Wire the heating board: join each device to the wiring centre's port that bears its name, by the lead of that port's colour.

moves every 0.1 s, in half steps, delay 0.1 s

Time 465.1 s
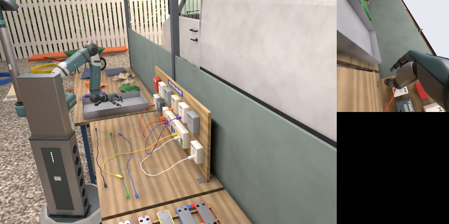C524 R397705766567573515533453582015t515526625i515568625m506544574e362590737

R500486500
hold
hold
hold
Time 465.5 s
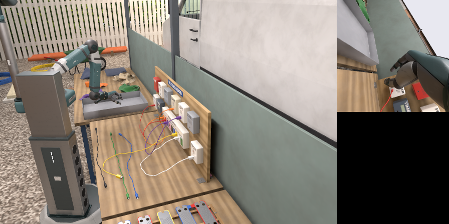C524 R398701766567573515533453582015t515526625i515568625m506544574e363586738

hold
B500500501
B495500500
B486500498
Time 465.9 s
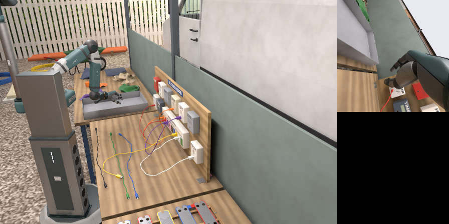C524 R397701766567573516532453582015t515526625i515568625m506544574e362586738

B475500492
B464501485
R501498496 B455501481
R500498498 B447502481
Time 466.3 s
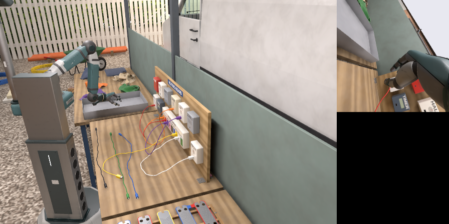C524 R396701754567573515533453582015t515526625i515568625m506544574e361586729

B440502481
B435503481
B432503483
B431503484
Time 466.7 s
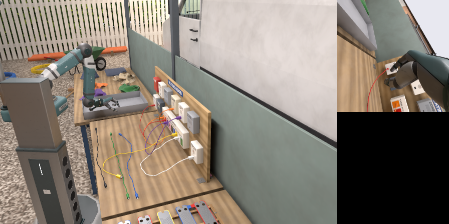C524 R397701720567573512537453580015t515526625i515568625m506544574e361586694

B432503486
B435503487
B440503490
B446502493
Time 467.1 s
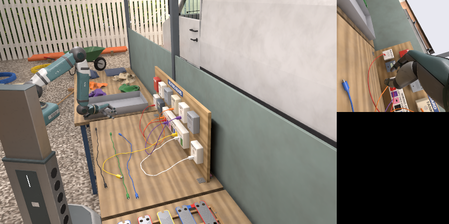C524 R397701692568573510540453579015t515526625i515568625m506544574e360586671

B454502496
B462502497
B472502498
B484502501
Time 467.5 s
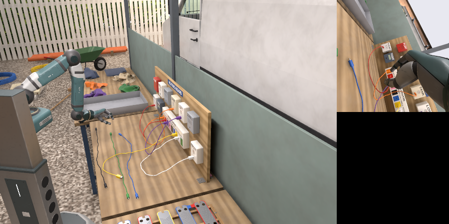C524 R395701670568573508542453578015t515526625i515568625m506544574e357586646

B494502501
B500502496
B501502488
B500502479
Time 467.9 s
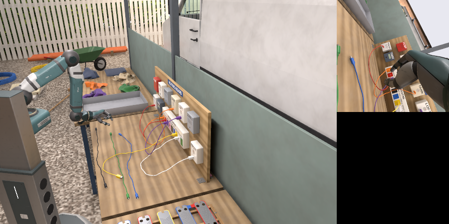C524 R394701669568573508541453578015t515526625i515568625m506544574e356586645

B500501472
R500500498 B500501466
B500501460
B500501454
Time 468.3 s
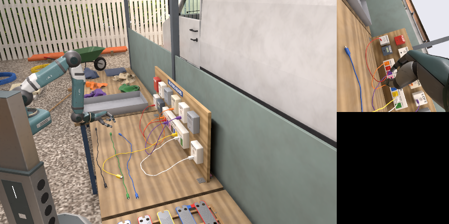C524 R402701658569573501549453573015t515526625i515568625m506544574e362586638

B500501450
B500501444
B500502439
R500500498 B501502433
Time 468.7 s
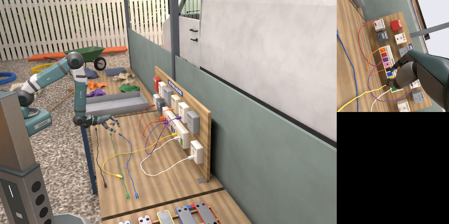C524 R410701641568573491559453566015t515526625i515568625m506544574e367586629

B501502429
B501502425
B500502422
B501502420
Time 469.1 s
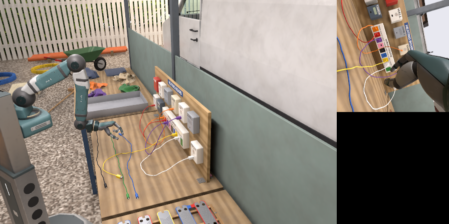C524 R420701611564573475573453549015t515526625i515568625m506544574e375586607

R500498498 B501502417
B501502415
B501502413
B502502415
